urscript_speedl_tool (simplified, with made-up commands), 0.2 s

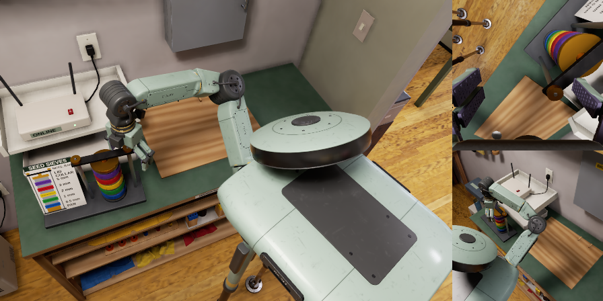R -202 856 588, 0 100 0, -90 0 44, 115. Base. Camera 1975, 8 80 59, 99 -11 0

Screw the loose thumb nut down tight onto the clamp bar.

speedl(in_tool([0.080, -0.081, 0.000, -0.01, 0.00, -0.51]), a=5)
rq_move(0)
set_base([0.000, 0.000, 0.00])
